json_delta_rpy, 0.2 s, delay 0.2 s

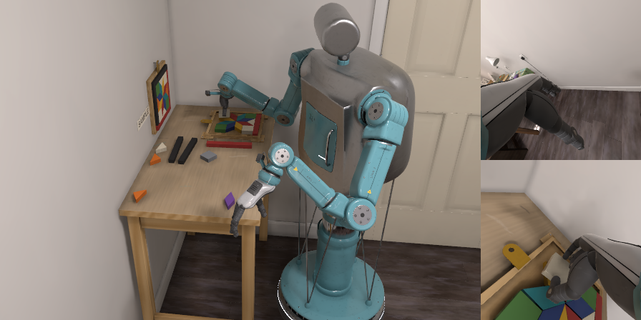R 241 -637 51, 3 0 -100, -38 -92 -1, 27, tips 16 18 107, 16 77 108, 7 45 63. L 507 242 148, 0 0 -100, -95 -31 0, 96, tips 15 12 123, 21 -106 124, 4 -106 125. Base. Camera 966 1262 1052, -33 -78 -53, -92 39 0

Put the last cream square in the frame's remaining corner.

{"right": {"position": {"x": -2.9, "y": -5.8, "z": -3.1}, "rotation": {"roll": 0.0, "pitch": 0.0, "yaw": -1.1}, "grip": 0.13}}
